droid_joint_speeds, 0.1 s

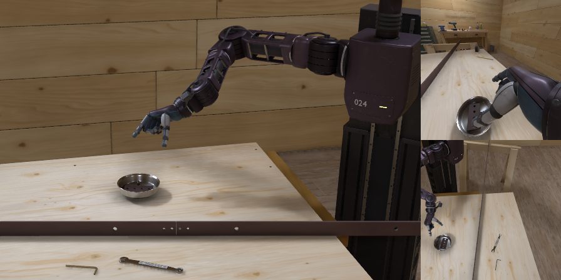R joints 94 102 -115 116 20 -60 143, 401 -537 152, 64 -4 -77, 3 -100 8, 60, tips 13 -10 103, 13 88 104, 6 37 62, -8 33 55, -18 33 50. Torso joints 666. Camera 1873 494 886, -80 -46 -38, -50 87 2

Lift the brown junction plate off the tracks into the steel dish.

done
